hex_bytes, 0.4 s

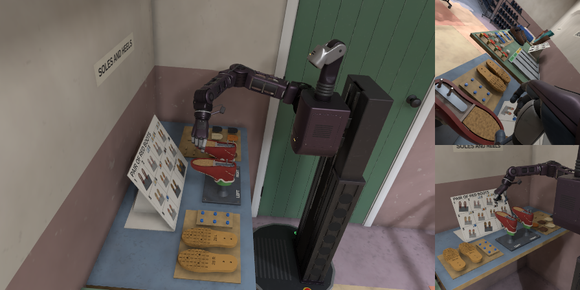R -14 677 971, 0 100 0, -5 0 -100, 33, tips 13 8 91, 13 70 92, 5 37 62, -9 34 55, -18 34 49. Base. Camera 1676, 3 56 83, 100 -6 0

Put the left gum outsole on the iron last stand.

8047F57FA8008097FD98A80080080080080080080080080080080080080080080080181B80B
